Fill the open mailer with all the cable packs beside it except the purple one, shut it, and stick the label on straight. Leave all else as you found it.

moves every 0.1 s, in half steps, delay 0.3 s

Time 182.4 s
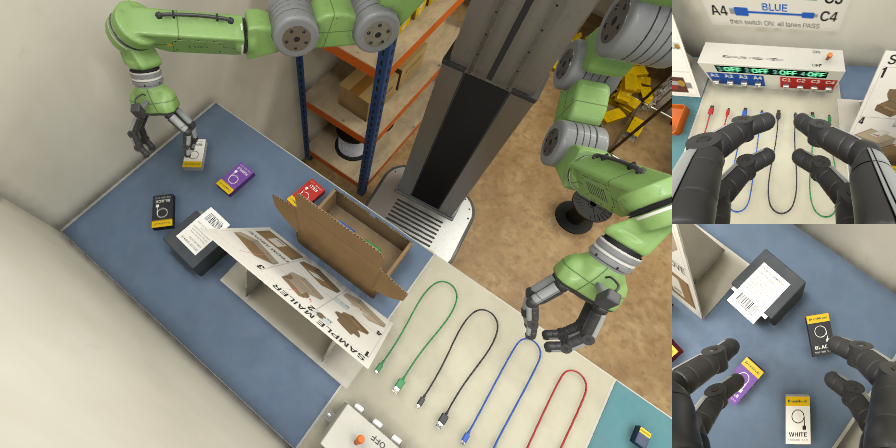C566 R405680371500589455400500499076t518453646i518546646m482546647r482453646e478632415 L584653262460572444419501559015t518516647i518484646m482484647r482516647e623655354

R507496504 B525491495
B515495497
hold
hold
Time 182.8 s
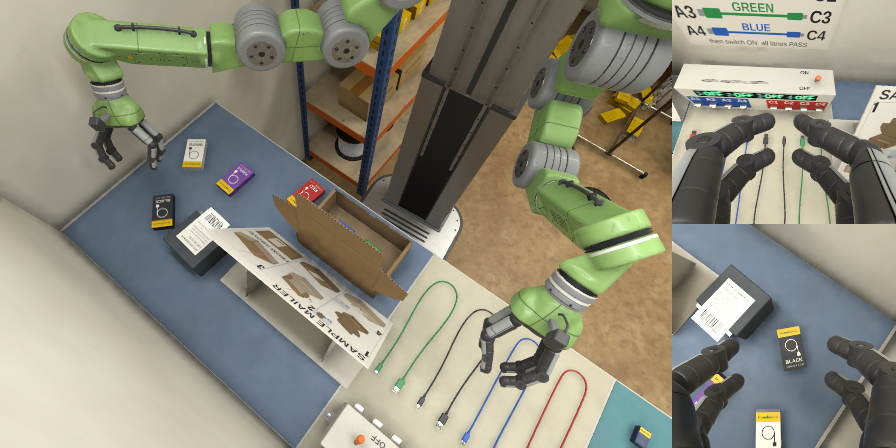C566 R391680365499589455400500501076t518454646i518546646m482546647r482453646e467632409 L568653252459572444420501560015t518516647i518484646m482484647r482516647e611655346

hold
hold
hold
hold
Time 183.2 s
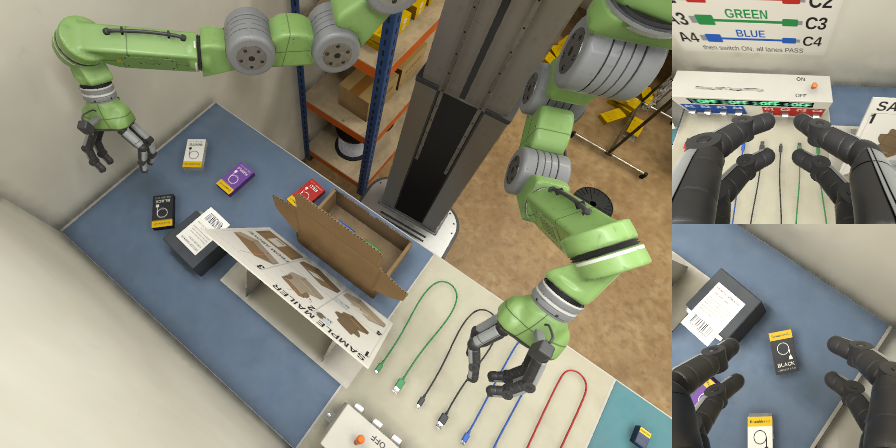C566 R388680364499589455400500502076t518453646i518546646m482546647r482453646e464632407 L565652251458572445420500561015t518516647i518484646m482484647r482516647e608655343

hold
hold
hold
hold
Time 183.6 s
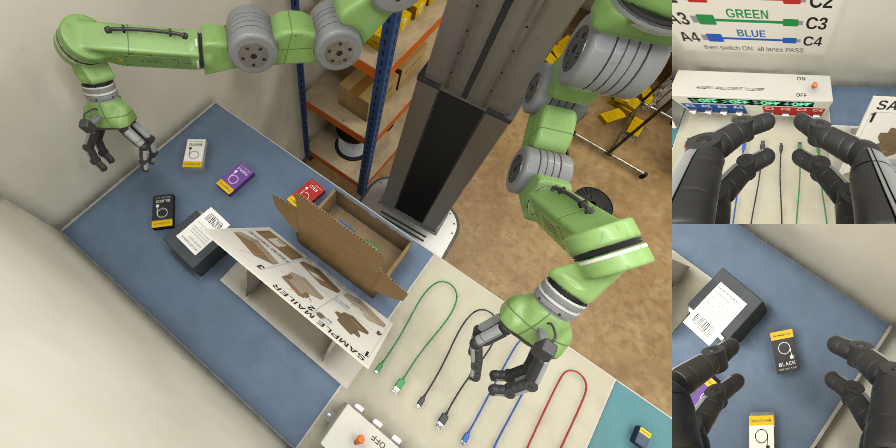C566 R388680364499589455400500502076t518454646i518546646m482546647r482453646e464632407 L564652250458572445421500561015t518516647i518484646m482484647r482516647e608655343

R504500502 L504502502
R501510499e497510497 L501512499e499512499
R501524499e499524499 L500526500e499526496
R503538500e499538499 L500538500e499538499
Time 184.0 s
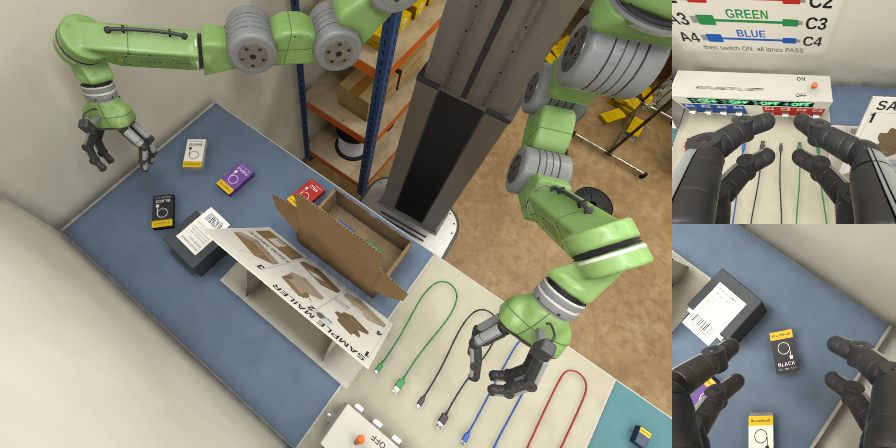C566 R388680364499589455400500502076t518453646i518546646m482546647r482453646e464632407 L565652251458572445420500561015t518516647i518484646m482484647r482516647e608655343

R503546500e500544500 L503548500e500544503
R504548502e500546500 L504550502e500546503
R504544502e499546499 L504546502e500546500
R504540502e499544499 L504540502e500544497
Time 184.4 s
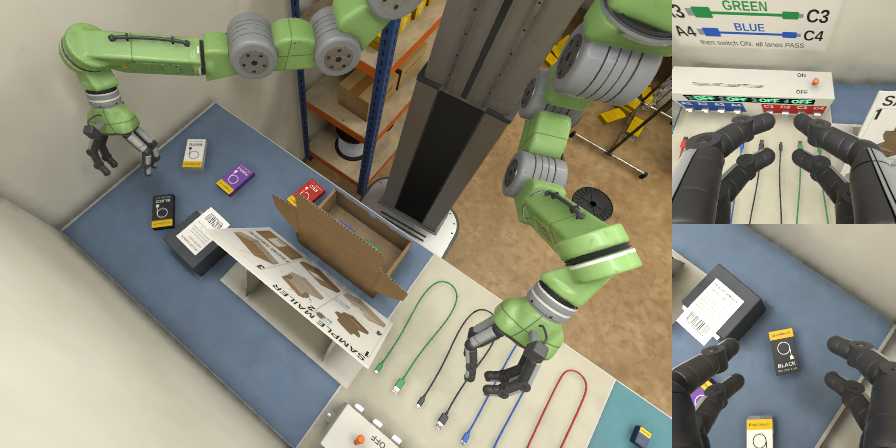C566 R388687364499589455400500502076t518453646i518546646m482546647r482453646e464640407 L564659250458572445421500561015t518516647i518484646m482484647r482516647e608663344

R503540500e499542499 L503540500e500542497
R503540500e499542499 L503542500e499542499
R503540500e499542499 L503542500e499542499
R503536500e499540499 L503538500e500540497
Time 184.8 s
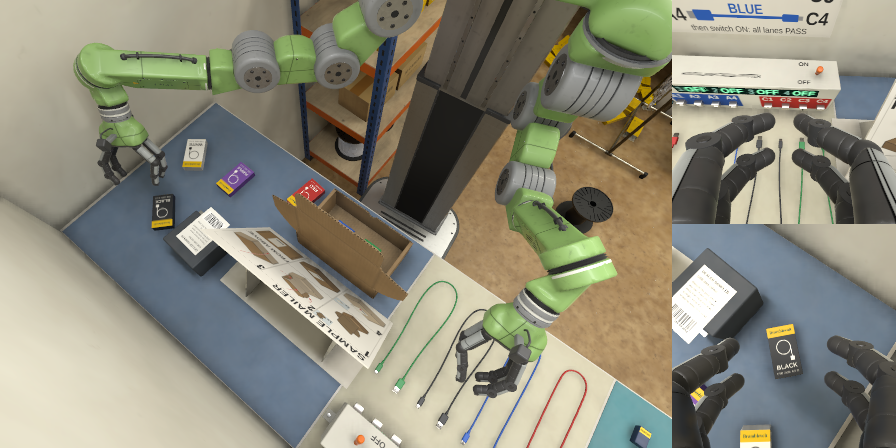C566 R388697364499589455400500502076t518453646i518546646m482546647r482453646e464650407 L564669251458572445421500561015t518516647i518484646m482484647r482516647e608673344

R504534502e499538499 L504536502e499538496
R504526502e499534499 L504528502e497536494
R501512501e497520500 L503514500e497522494
R501500501
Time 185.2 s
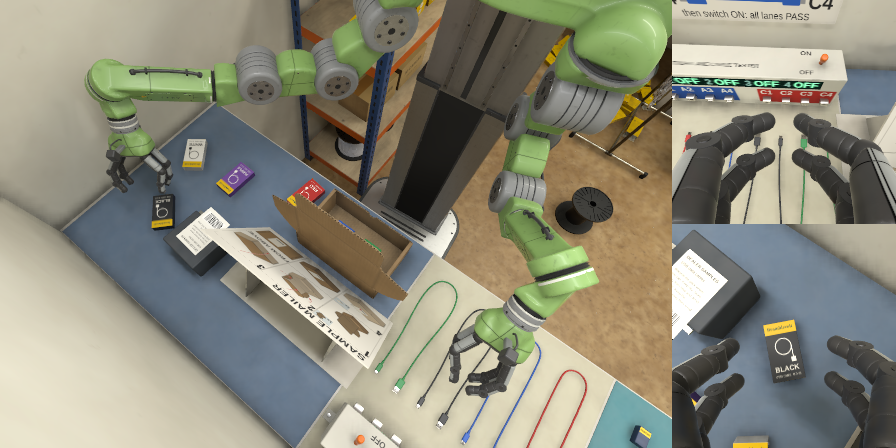C566 R388706364499589455400500502076t518454646i518546646m482546647r482453646e464659407 L564679250458572445421500561015t518516647i518484646m482484647r482516647e608682344

hold
hold
hold
R506508500492506500500
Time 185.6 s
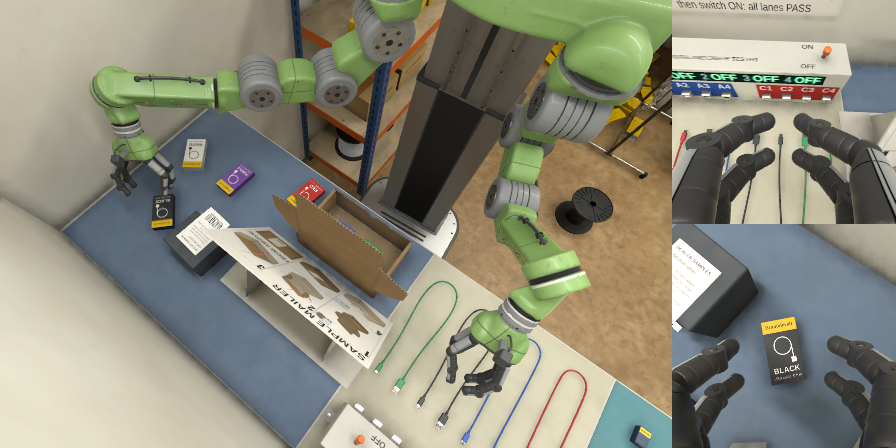C566 R388709364499589455400500502076t518454646i518546646m482546647r482453646e464661407 L564681250458572445420501561015t518516647i518484646m482484647r482516647e608684343

R507520499483514502500
R508530500476520504500
R509534497474520502500
R506544492479516504500
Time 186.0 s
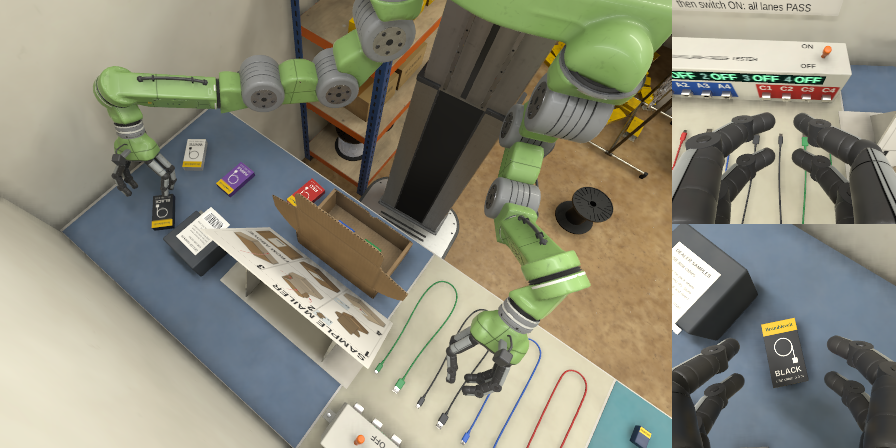C566 R388711364496586450400500507076t518454646i518546646m482546647r482453646e466665408 L564681250458572445421500561015t518516647i518484646m482484647r482516647e608684343

R503554483484512504500
R499554479
R499548479497502500500
R499538482
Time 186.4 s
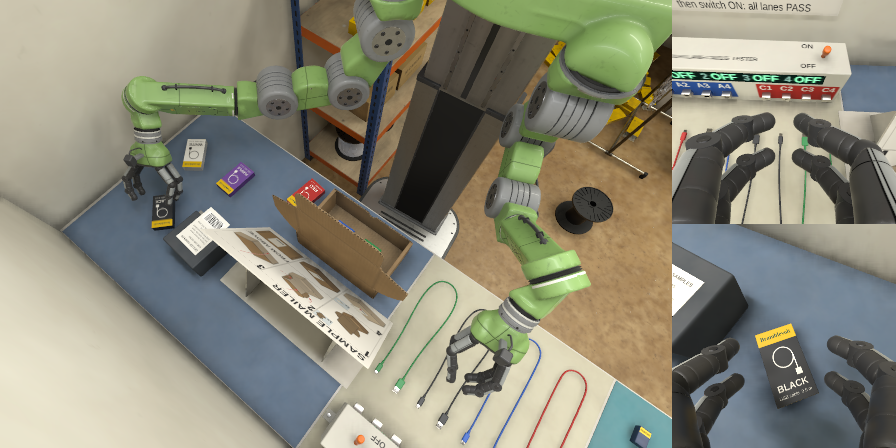C566 R389721362488577438402500519076t518453646i518546646m482546647r482453646e473676411 L565681250458572445420500561015t518516647i518484646m482484647r482516647e608684343

R500532486
R502516493
hold
hold
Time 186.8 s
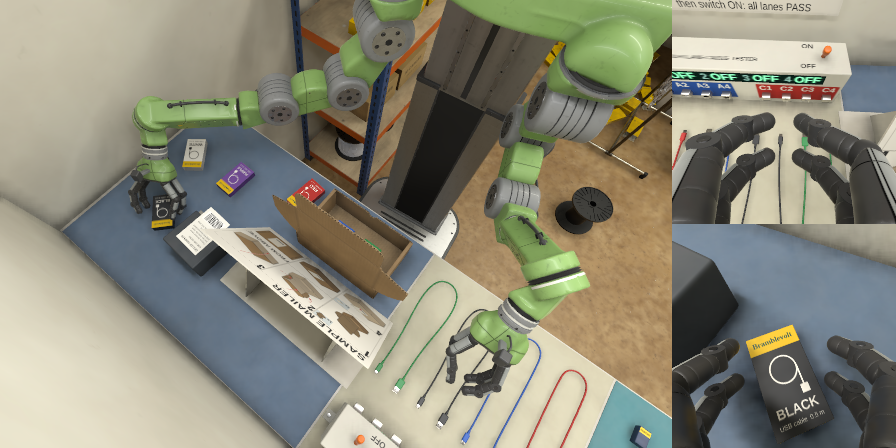C566 R388729358488577437402500520076t518454646i518546646m482546647r482453646e472678410 L564681250458572445421500561015t518516647i518484646m482484647r482516647e608684343

R503498500
Rt500503500i500497500m500497500r500503500
Rt500509500i500491500m500492500r500509500
Rt500512500i500488500m500488500r500512500
Rt500512500i500488500m500488500r500512500
Rt500503500i500495500m500495500r500505500
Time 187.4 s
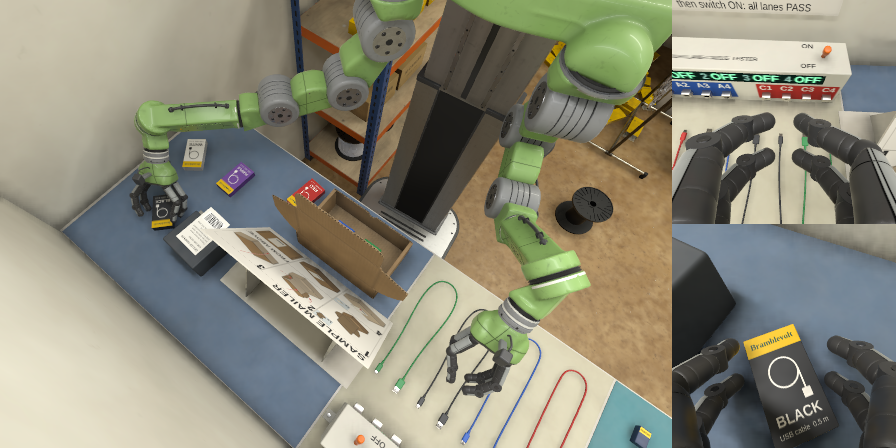C566 R388731357487577437402500520074t518455646i518545646m482545647r482455646e472678409 L564681250458572445421500561015t518516647i518484646m482484647r482516647e608684343

Rt500511498i500483497m500482497r500518497
Rt500520495i500471491m500469491r500532491
Rt500525492i500465487m500461486r500539486
R503494503t500495502i500509503m500497500r500504500
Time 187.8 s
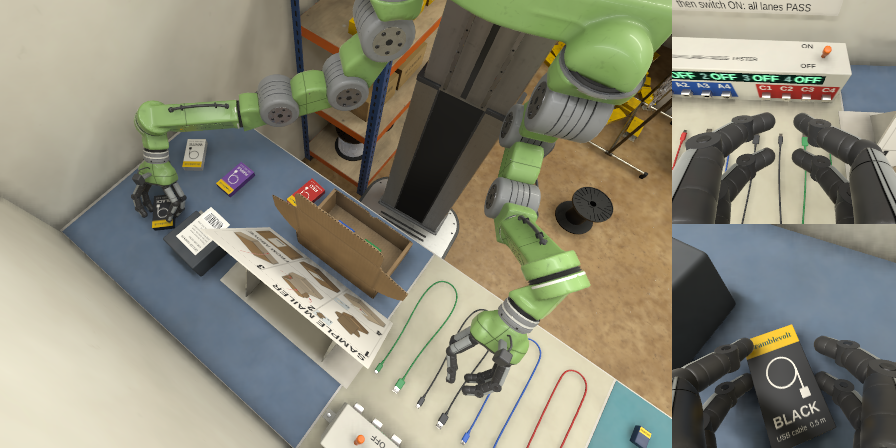C566 R388731357487577437402500520051t518466647i518534646m482536647r482464647e472678409 L564681250458572445421500561015t518516647i518484646m482484647r482516647e608684343

R507478519i500521507m500497500
R509460536r500505500
R513440543m500494500
R519426537500502500500m500493500r500507499
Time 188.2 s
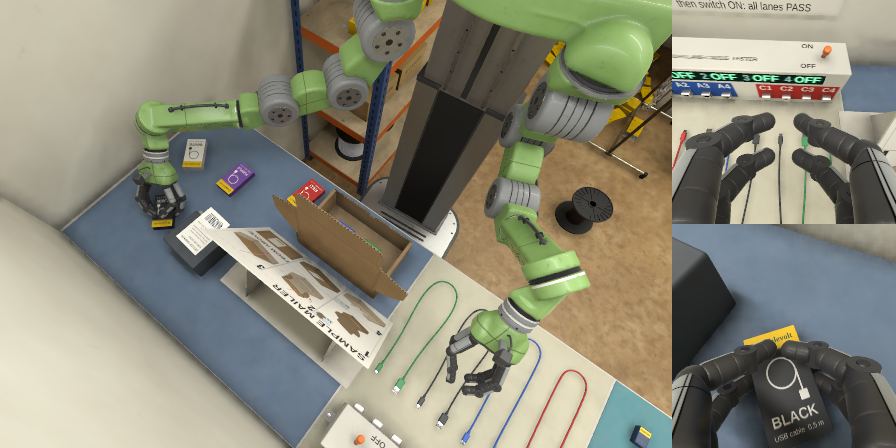C566 R388730358487577437402500520016t518481644i518513642m482534647r482465647e473678410 L564681250458572445420500561015t518516647i518484646m482484647r482516647e608684343

R539418521501506499500m500492500r500508499
R562416502504512499500r500509499
R576420481506516500500m500491499r500510499
R580424468507518502500m500490498r500510498
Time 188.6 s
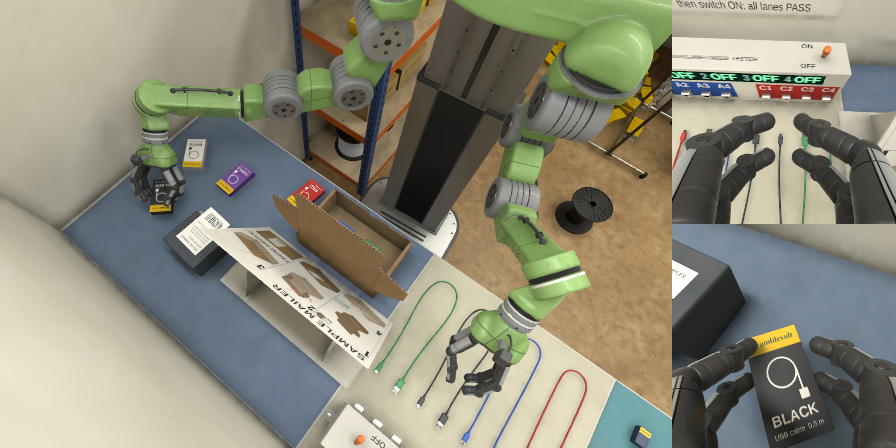C566 R391717366485577437402499522045t518470647i518531647m482535647r482465647e478677413 L564681250458572445420501561015t518516647i518484646m482484647r482516647e608684343

R580428463508520503500m500489498r500511498
R579428458510520505500e561500480
R578426457510522507500m500488498r500512498e552506479 Le500500497
R576426458508522509500r500513498
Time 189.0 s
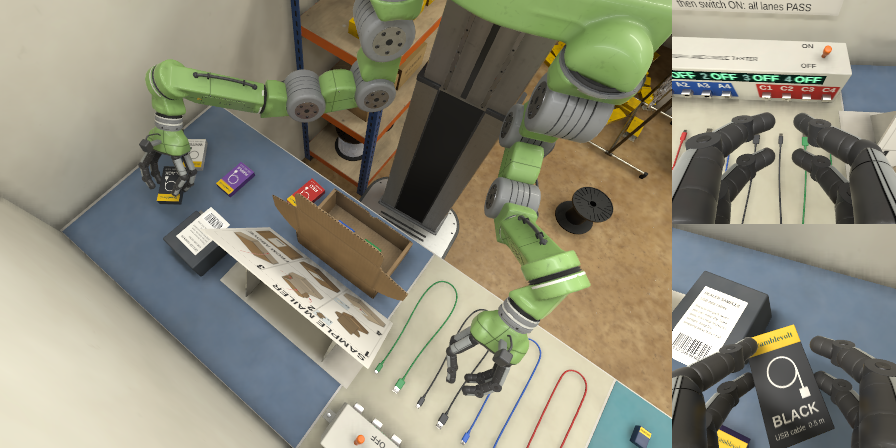C566 R406700362476579444406496534045t518470647i518531647m482535647r482465647e494677411 L565681250458572445420500561015t518516647i518484646m482484647r482516647e608684343

R576426464505522511500m500487497r500514497
R579424470504522513500m500486497
R583424477501520513500r500515497
R584424481497518511500m500485497
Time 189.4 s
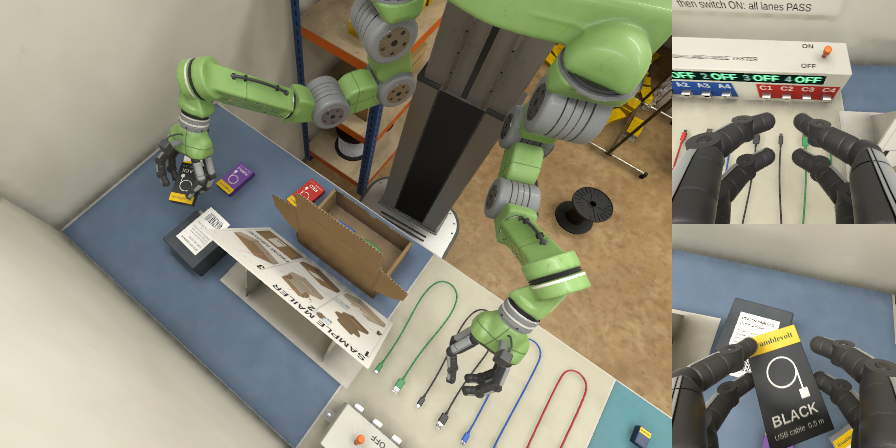C566 R420687354464580453413489548045t518470647i518531647m482535647r482465647e503678408 L564681250458572445420501561015t518516647i518484646m482484647r482516647e608684343

R587428490495518510500r500516497
R588434497494516508500m500484496r500517496
R592444504491514505500
R599452511487510501500m500483496r500518496
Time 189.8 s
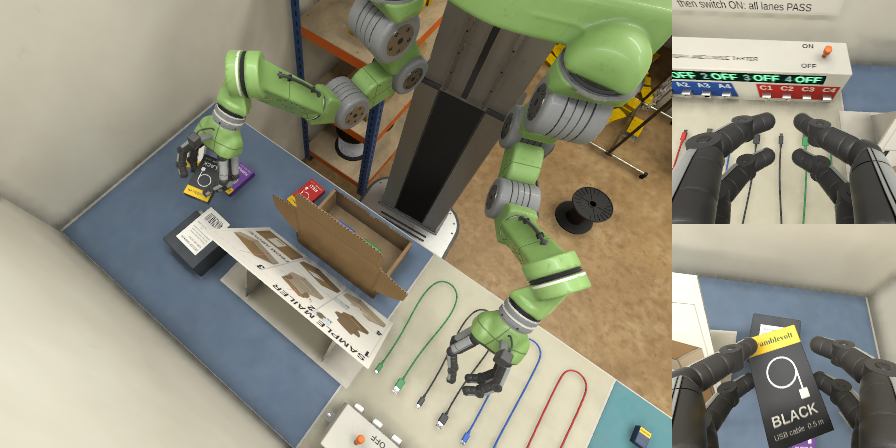C566 R439668348447575460424479562045t518470647i518531647m482534647r482466647e515677405 L565681250458572445420500561015t518516647i518484646m482484647r482516647e608684343

R604468517487506495500
R604488520488504490500m500483496r500519495
R601516517489500483500m500482496
R596540511492496477500r500520495
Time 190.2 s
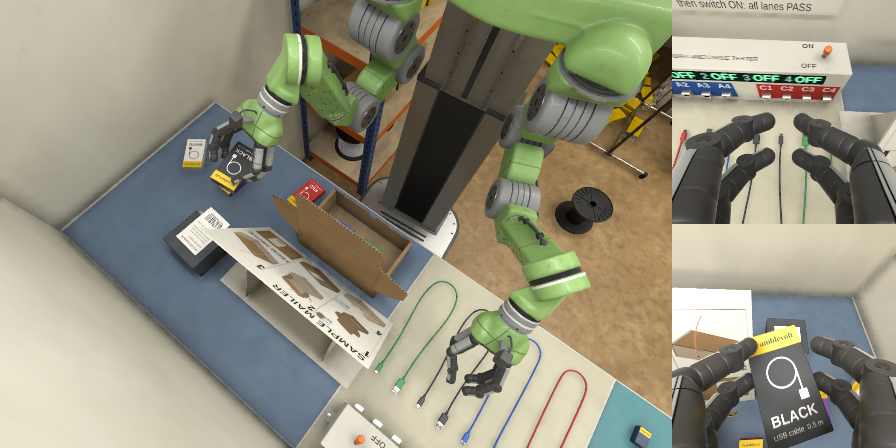C566 R460657349441570460431482570045t518470647i518531647m482534647r482466647e522679406 L565682250458572445420500561015t518516647i518484646m482484647r482516647e608684343

R586560504496492476500m500481496r500520495
R576574496502490476500r500521495
R568584488503488477500m500480496
R561588480506488480500m500479495r500522494
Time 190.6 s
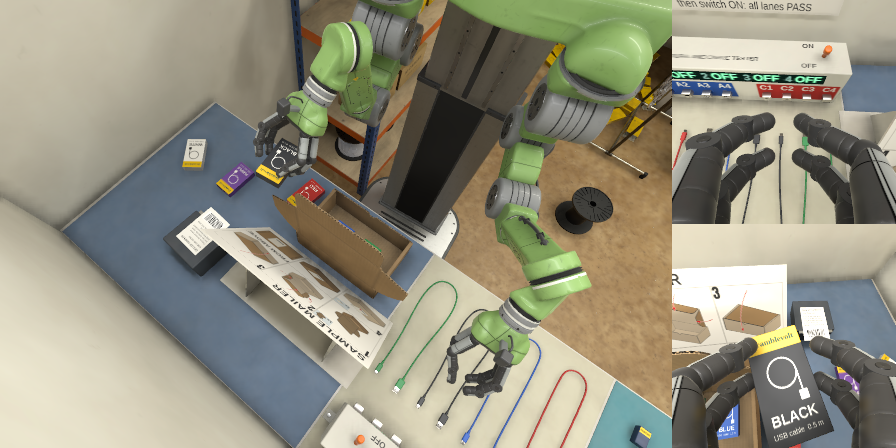C566 R481661352449573454429495571045t518470647i518531647m482534647r482466647e530683417 L565681250458572445421500561015t518516647i518484646m482484647r482516647e608684343

R557592473510486485500
R553592469512486489500r500523494
R552588462511486495500m500478495
R548584457513486502500r500524494
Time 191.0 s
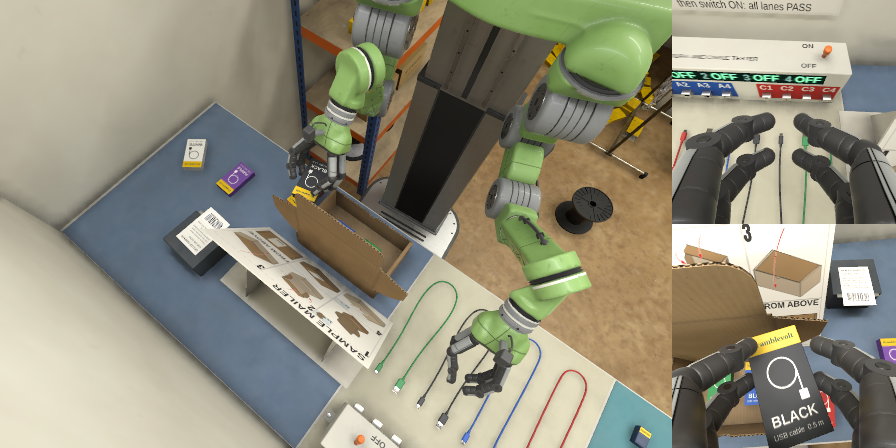C566 R496679349464581453424504565045t518470647i518531647m482534647r482466647e533689425 L565681250458572445421500561015t518516647i518484646m482484647r482516647e608684343

R541570461513488505500m500477495
R532554470510490505500e497506494
R519530485m500476494r500525493e500500500
R507508496
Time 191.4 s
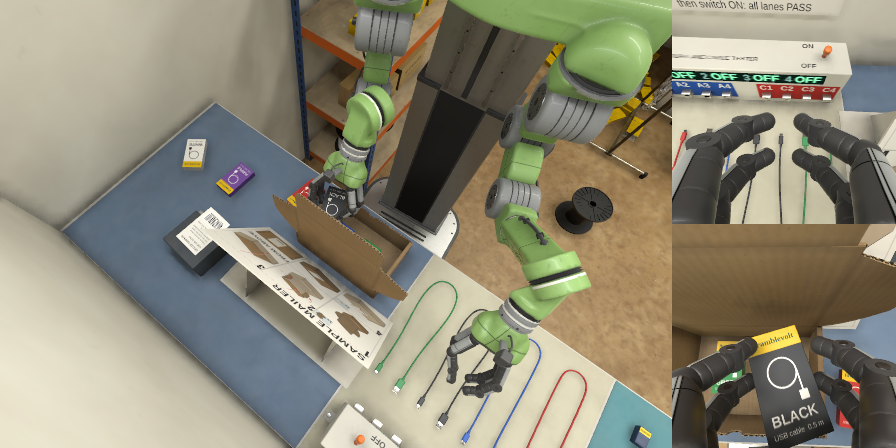C566 R506699340470585458418499557045t518470647i518531647m482534647r482466647e532695425 L565681250458572445420500561015t518516647i518484646m482484647r482516647e608684343

Rm500475494r500526493
hold
Rm500474494r500527493
Rm500474493
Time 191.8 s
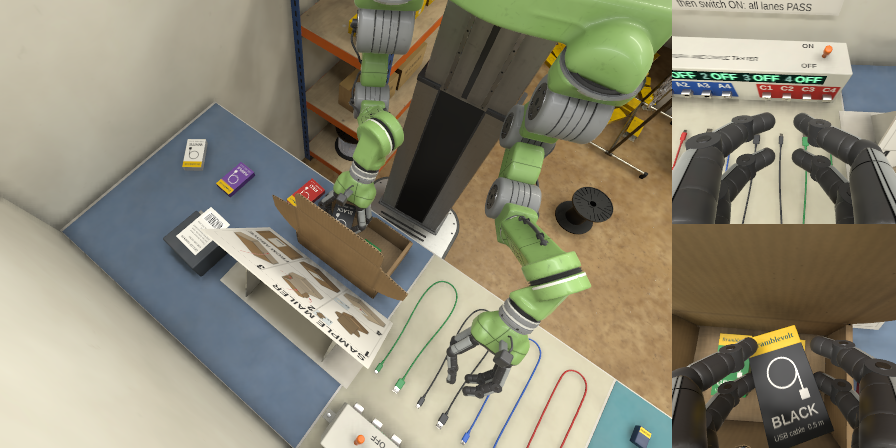C566 R510704336470586460416496554045t518470647i518531647m482534647r482466647e532695424 L565682250458572445421500561015t518516647i518484646m482484647r482516647e608684343

R500498503m500473493r500528492
R498498504
hold
Rm500472493r500529492
Rm500472492
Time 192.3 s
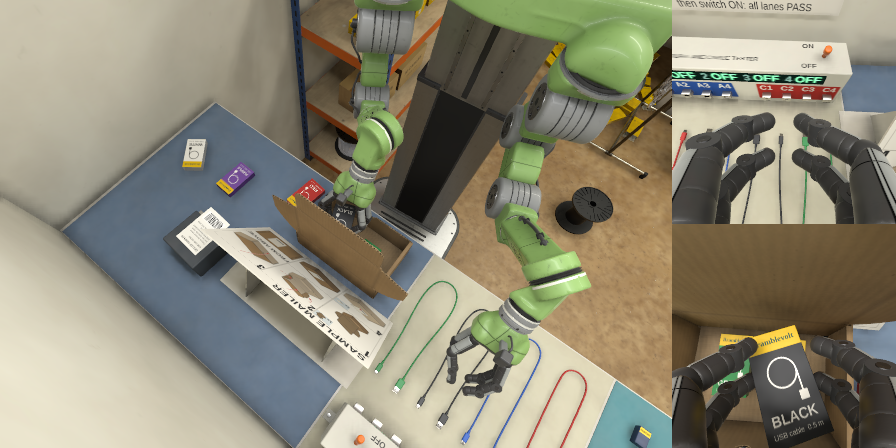C566 R509704337470586459416496554045t518470647i518531647m482534647r482467647e532695425 L565682250458572445420500561015t518516647i518484646m482484647r482516647e608684343

Rm500471492
R500510500496502501500r500530491
R497528500487506504500m500470492
R497548500481510507500r500531491
R497564500481510507500m500470491
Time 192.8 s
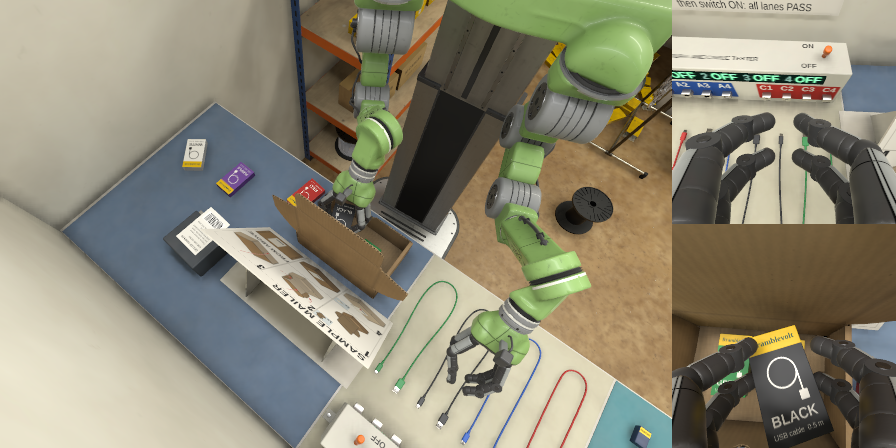C566 R509705336469586459416496555045t518470647i518531647m482533647r482467647e532695425 L565682250458572445421500561015t518516647i518484646m482484647r482516647e608684343

R496564501486506505500m500469491
R499556501r500532490
R501546501
R501536501m500468490r500533490
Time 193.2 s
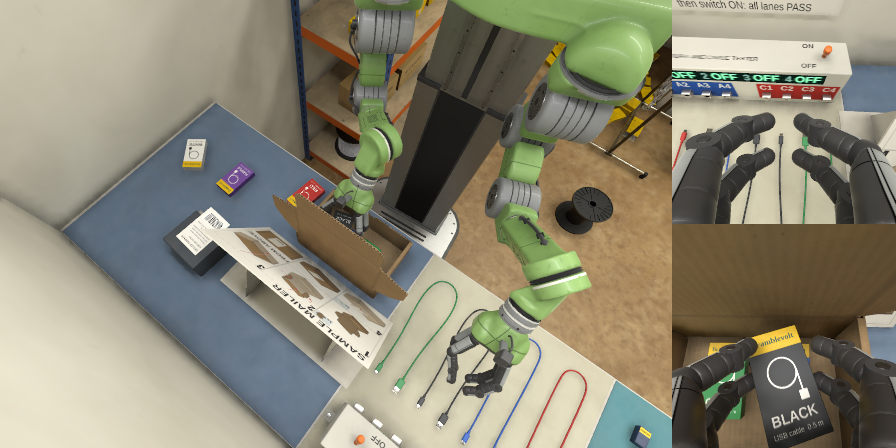C566 R508717336463579451420500560045t518470647i518531647m482533647r482467647e532701436 L565681250458572445421500561015t518516647i518484646m482484647r482516647e608684343

R500522503
hold
Rm500467490r500534489
hold
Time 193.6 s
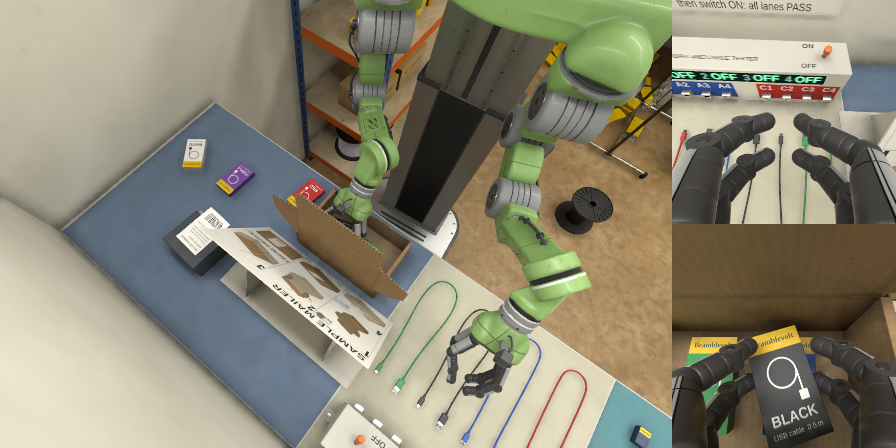C566 R508725336463578450420500560045t518470647i518531647m482533647r482467647e532702439 L565682250458572445421500561015t518516647i518484646m482484647r482516647e608684343

Rm500467489
Rt500494500i500506500m500472491r500529491
Rt500488500i500511500m500478493r500523493
Rt500484500i500516500m500485496r500516496
Rt500486500i500515500m500490498r500511498
Rm500493499r500508498
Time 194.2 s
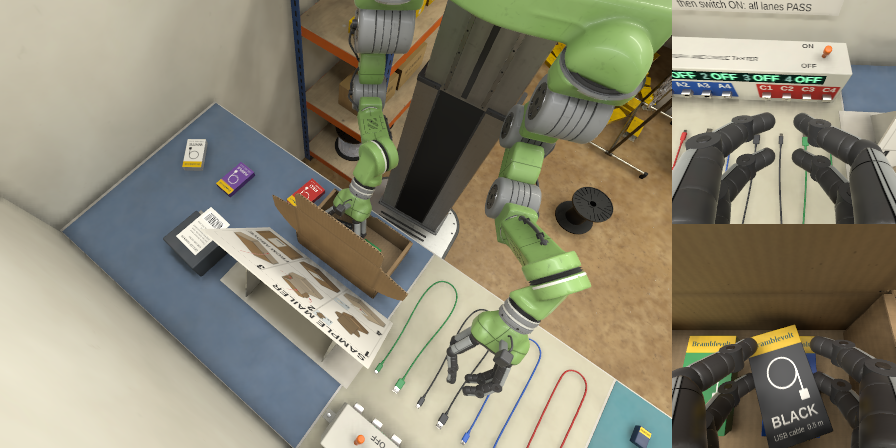C566 R508725336463578450420500560050t518467647i518533647m482533647r482467647e532702439 L565682250458572445421500561015t518516647i518484646m482484647r482516647e608684343

Rm500495499r500506499
Rm500498500r500503499
Rm500501500r500500499
Rm500503500r500497500
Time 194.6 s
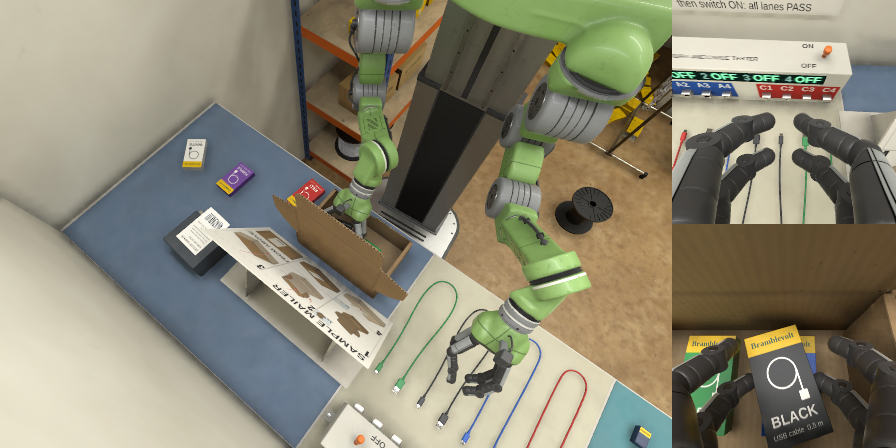C566 R508725336463578450420500560080t518452647i518548647m482534646r482466647e532702439 L565682250458572445421500561015t518516647i518484646m482484647r482516647e608684343

Rm500506500r500495500
Rm500508500r500493500
Rm500510500r500490500
Rm500509500r500490500
Rm500507500
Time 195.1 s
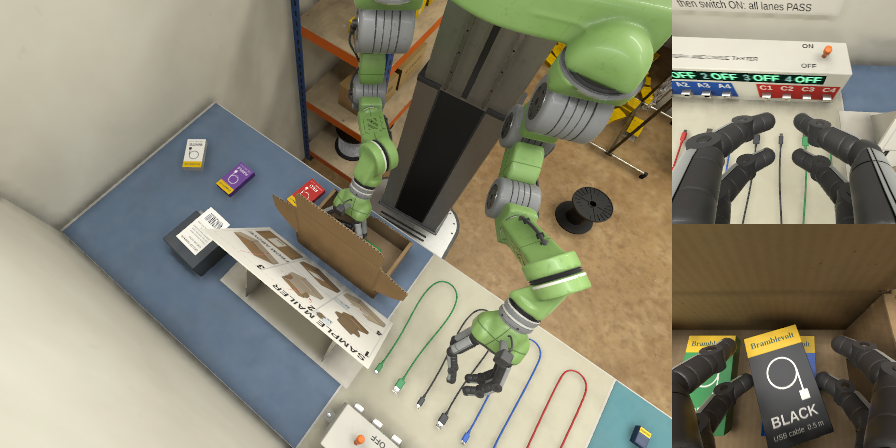C566 R508725336463578450420500560083t518451647i518550647m482540646r482461646e532702439 L565682250458572445421500561015t518516647i518484646m482484647r482516647e608684343

hold
Rr500498500
R501484501
R501458501500498500500
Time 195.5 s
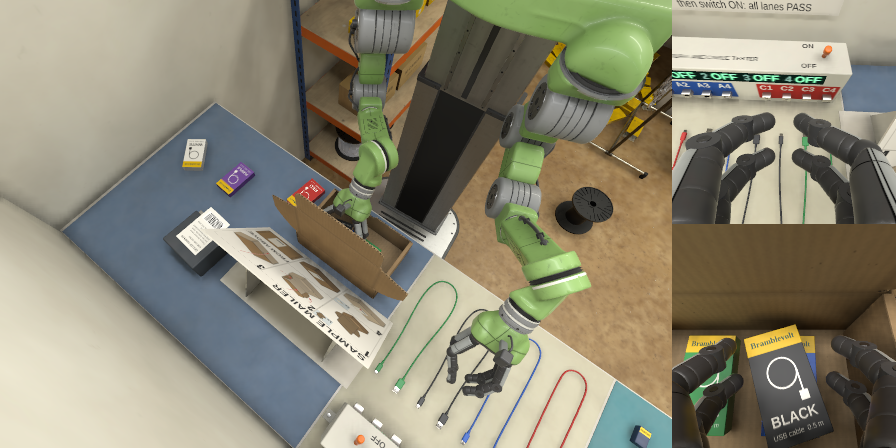C566 R508725336463578450420500560083t518451647i518550647m482549647r482452646e532702439 L565682250458572445421500561015t518516647i518484646m482484647r482516647e608684343

R503442506500490500500
R505440514500478500500
R494446525506472506500
R471450542515476513500e516490496
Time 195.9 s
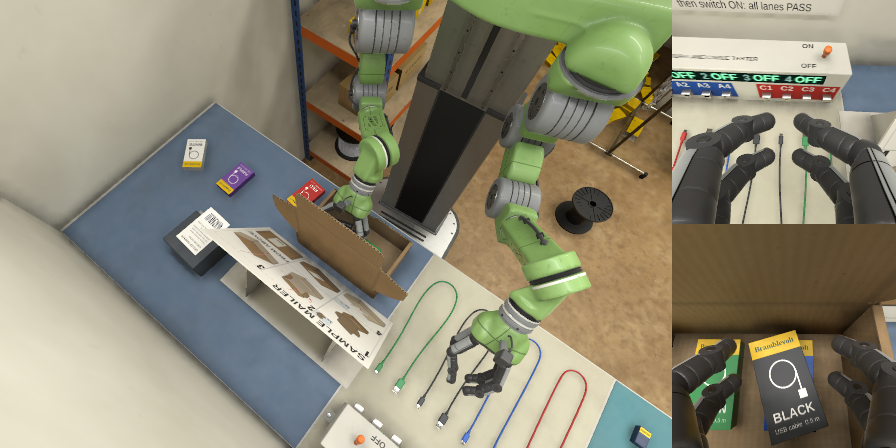C566 R508718336464578449418500557083t518451647i518550647m482550647r482451646e532701438 L565682250458572445421500561015t518516647i518484646m482484647r482516647e608684343

R451458550524484519500e513494485
R439468552528492521500
R431474549529496522500
R427478542530498523500
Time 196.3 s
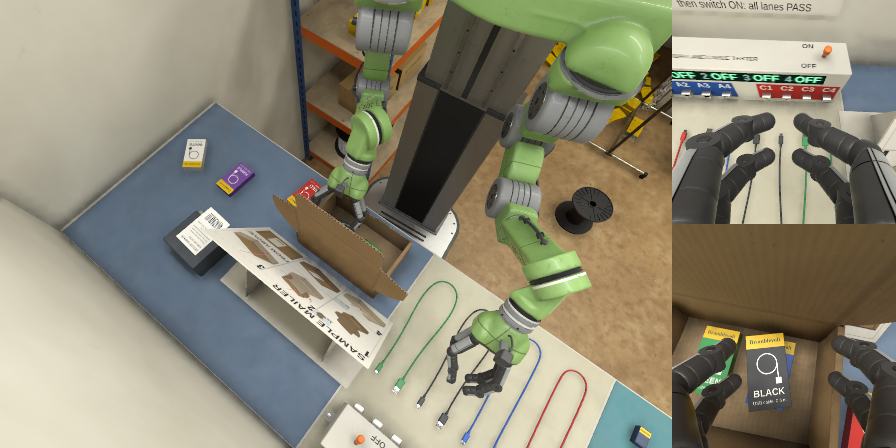C566 R504708343468580450410491543083t518451647i518550647m482550647r482451646e534699439 L565681250458572445421500561015t518516647i518484646m482484647r482516647e608684343

R421480536532498525500
R418482533533498524500
R413484530533500521500
R406486526532500519500e479504440
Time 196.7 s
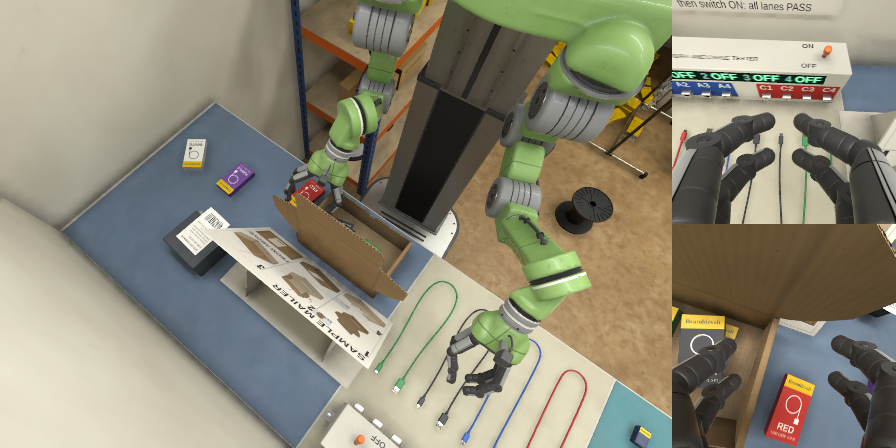C566 R487702354454583468412465533083t518451647i518550647m482550647r482451646e536697431 L565681250458572445420500561015t518516647i518484646m482484647r482516647e608684343

R399490521531500518500e469512435 Le499500499
R395494520529500516500
R393498518525500512500
R392502520518500508500
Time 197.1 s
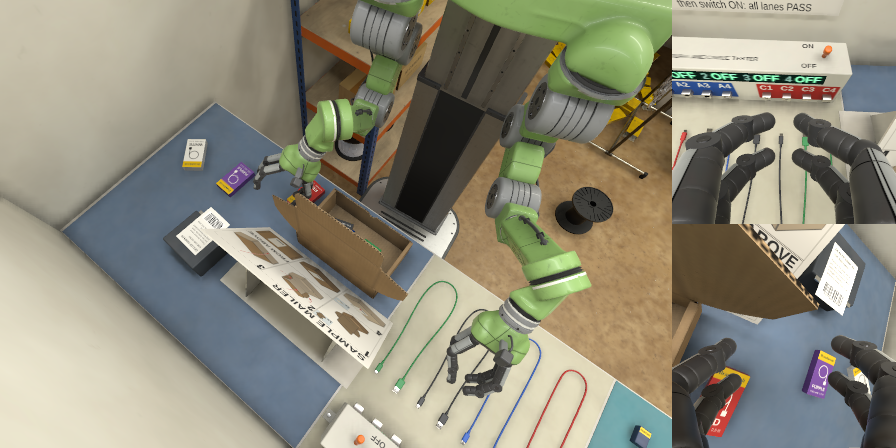C566 R469700359445582485417449523083t518451647i518550647m482550647r482451646e533697423 L565682250458572445421500561015t518516647i518484646m482484647r482516647e608684343

R393508527510500502500
R397512537500502494500
R408516548488504487500
R422518560476506484500
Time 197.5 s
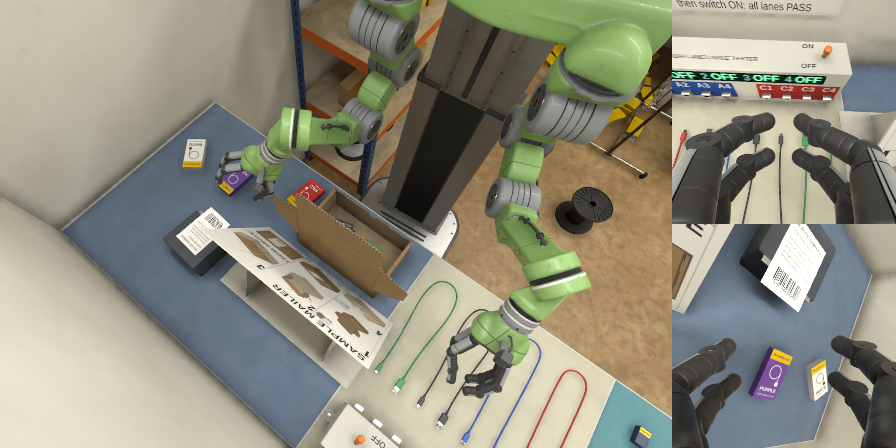C566 R443701364441580498420441513083t518451647i518550647m482550647r482451646e522698409 L565682250458572445421500561015t518516647i518484646m482484647r482516647e608684343

R440514568469508482500e466496519 Le499498499
R456512570469508482500e472494526
R466508571468508484500e477494528
R473508573468508484500
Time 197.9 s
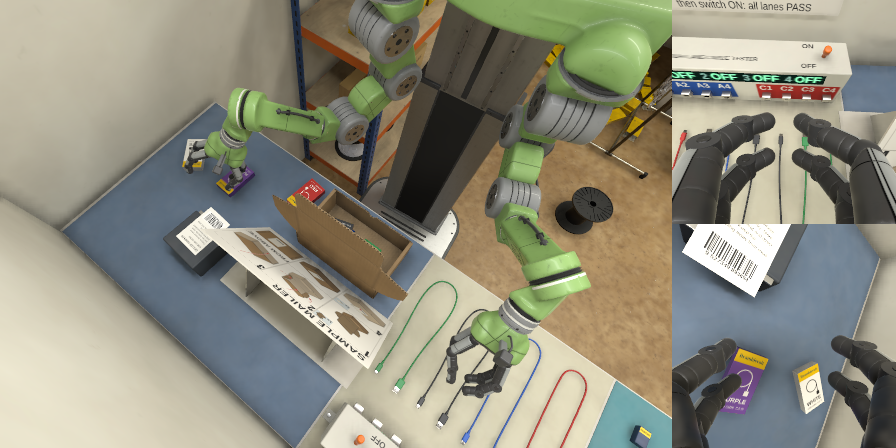C566 R426705376451586488414455523083t518451647i518550647m482550647r482451646e513696410 L565681250458572445421500561015t518516647i518484646m482484647r482516647e608684343

R474506574468510484500
R474502577466510485500
R472502581466510488500
R467500584466510488500
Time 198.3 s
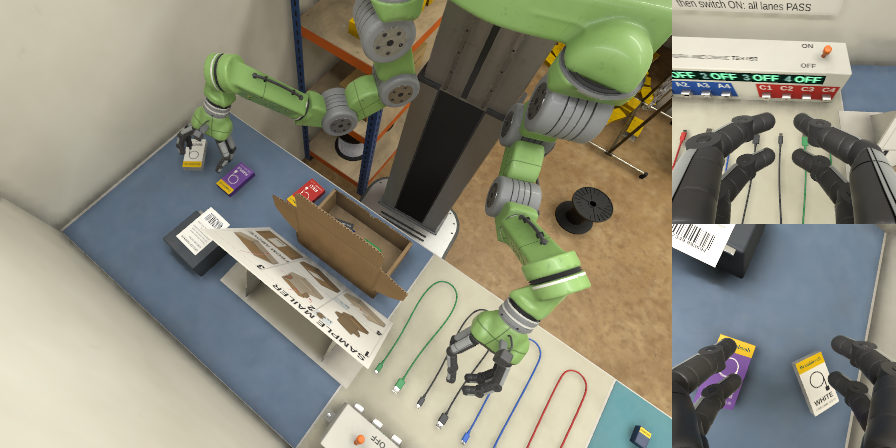C566 R419706391461587469411474538083t518451647i518550647m482550647r482451646e508694417 L565682250458572445421500561015t518516647i518484646m482484647r482516647e608684343

R458506578469510488500
R452516565473508492500
R458532540482506495500
R474548508
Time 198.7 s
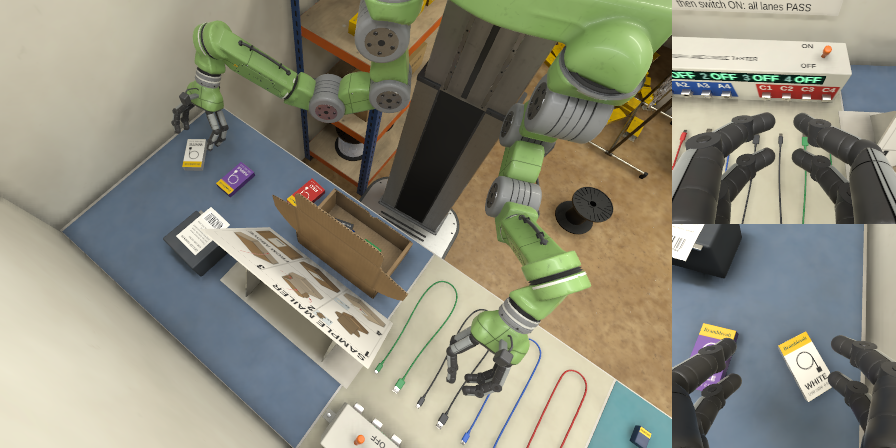C566 R413707406466581453412491547083t518451647i518550647m482550647r482451646e503691423 L565681250458572445421500561015t518516647i518484646m482484647r482516647e608684343

R490542490499502501500
R500520492
hold
hold
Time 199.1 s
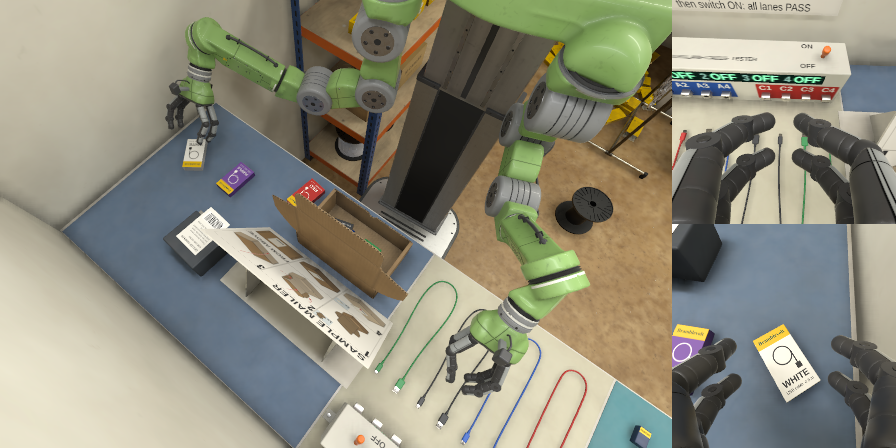C566 R405716412468577444414501550083t518451647i518550647m482550647r482451646e496691428 L564681250458572445421501561015t518516647i518484646m482484647r482516647e608684343

hold
hold
R501498499
R503498497
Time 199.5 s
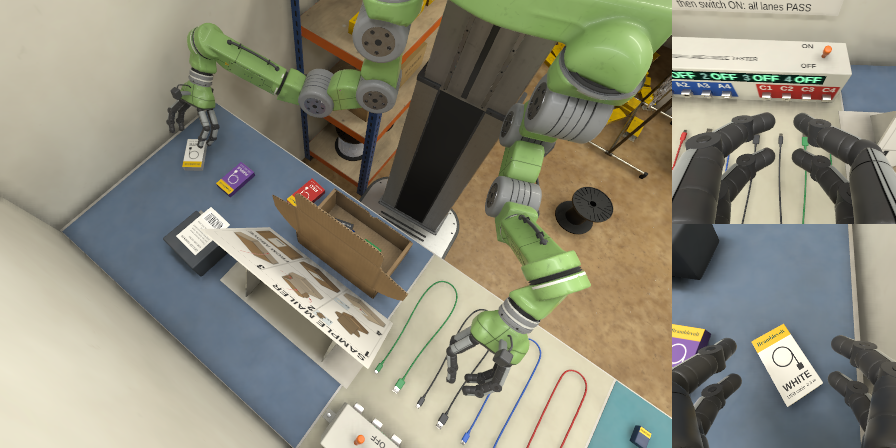C566 R405716411467577445414500551083t518451647i518550647m482550647r482451646e497692428 L565681250458572445421500561015t518516647i518484646m482484647r482516647e608684343

hold
hold
hold
R496522490
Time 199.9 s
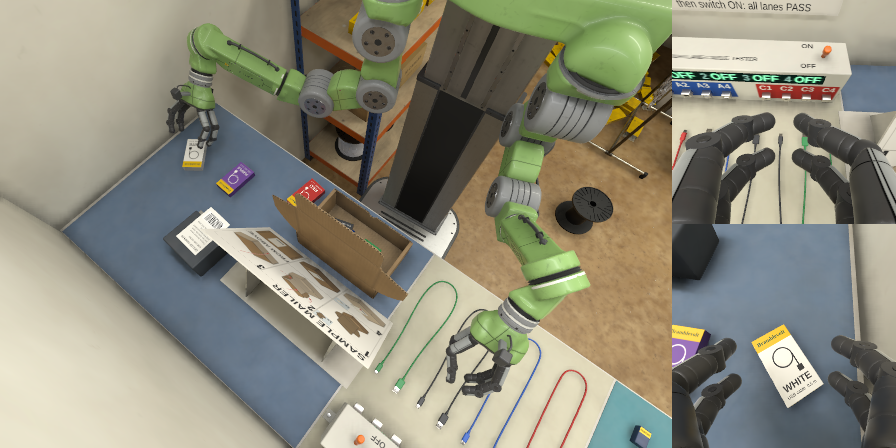C566 R405716411467577445414500551083t518451647i518550647m482550647r482451646e497692428 L564681250458572445421500561015t518516647i518484646m482484647r482516647e608684343

R491546481
R489550480
R491544484
R493536487
R496528487
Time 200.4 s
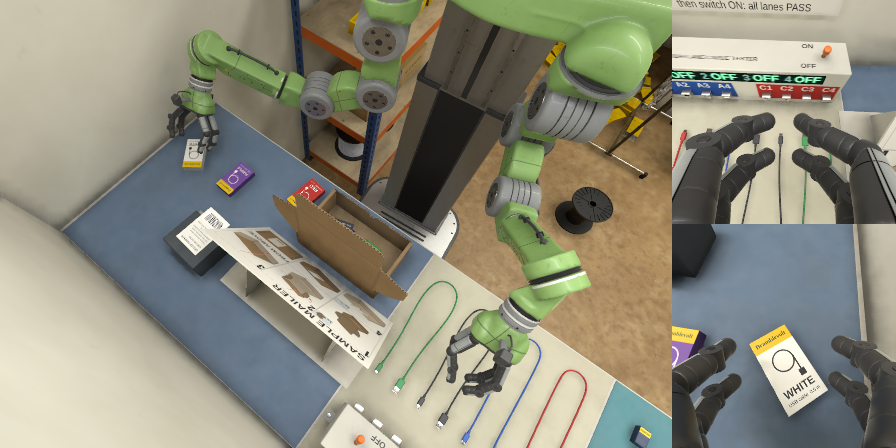C566 R404723408468577445414500551083t518451647i518550647m482550647r482451646e497694427 L564681250458572445421500561015t518516647i518484646m482484647r482516647e608684343

R499516493
hold
hold
hold
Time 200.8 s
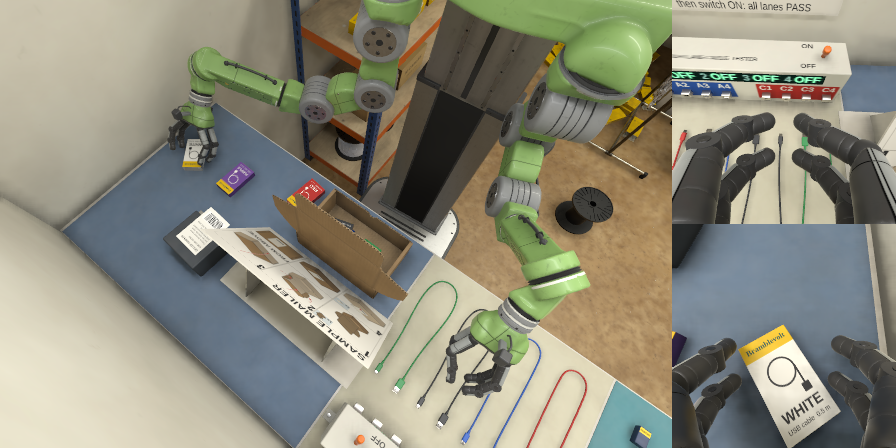C566 R402730405467577445414500551083t518451647i518550647m482550647r482451646e497696426 L564681250458572445421500561015t518516647i518484646m482484647r482516647e608684343

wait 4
Rt500506500i500495500m500494500r500506500
Rt500512500i500489500m500489500r500512500
Ri500488500m500488500r500512500
Rt500508500i500488500m500488500r500512500
